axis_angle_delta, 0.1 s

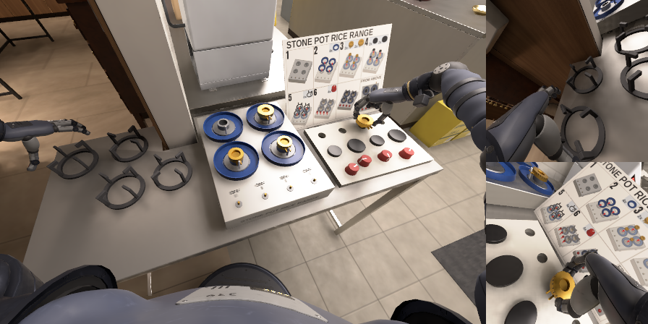R 689 -392 54, 1 -1 -100, 60 80 0, 48, tips 15 15 124, 24 78 126, 6 78 125, -10 40 58, -21 40 52. L 435 587 69, 0 -1 -100, -89 45 -1, 96, tips 15 35 107, 21 -129 108, 4 -129 109, -12 -130 106, -31 -124 84. Base. Camera 123 6 525, 58 5 -82, 9 -100 0

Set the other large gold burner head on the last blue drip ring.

right position: -1.0 2.7 2.5; gripper: 3.3; thumb: 0.2 2.3 -0.4; index: -0.2 -1.2 -0.1; middle: 0.0 -1.1 -0.3; ring: 0.0 0.1 -0.1; little: 0.1 0.0 0.0
left position: 0.0 0.0 0.0; rotation: -0.39 -0.92 0.07 0.1; thumb: 0.0 0.0 0.0; index: 0.0 0.0 0.0; middle: 0.0 0.0 0.0; ring: 0.0 0.0 0.0; little: 0.0 0.0 0.0
base: 0.0 0.0 0.0
